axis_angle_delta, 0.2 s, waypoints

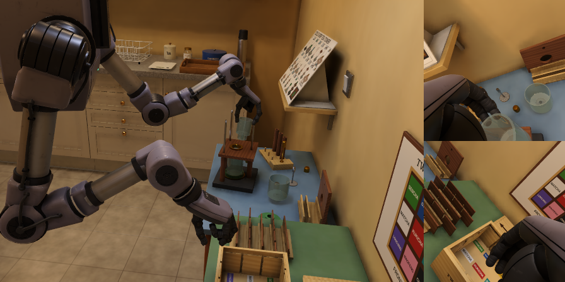R 346 -285 251, 2 -5 -100, 100 2 2, 24, tips 15 27 125, 22 66 125, 5 66 125, -11 40 66, -27 38 60. L 590 314 311, -16 -6 -99, -98 -7 16, 51, tips 15 -11 124, 23 -76 125, 5 -77 125, -12 -43 56, -28 -40 51. Base. Camera 192 -938 792, 19 90 -40, 98 -19 5

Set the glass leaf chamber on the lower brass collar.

right position: 0.0 0.0 0.0; gripper: 2.3; thumb: 0.0 0.0 0.0; index: 0.0 0.0 0.0; middle: 0.0 0.1 0.0; ring: 0.0 0.0 0.0; little: 0.0 0.0 0.0
left position: -0.4 4.2 2.9; rotation: 0.30 0.20 0.93 8.0; gripper: 3.6; thumb: 0.1 -1.6 -0.2; index: -0.1 0.8 -0.1; middle: 0.0 0.8 -0.2; ring: 0.0 0.0 0.0; little: 0.0 0.0 0.0
base: 0.0 0.0 0.0
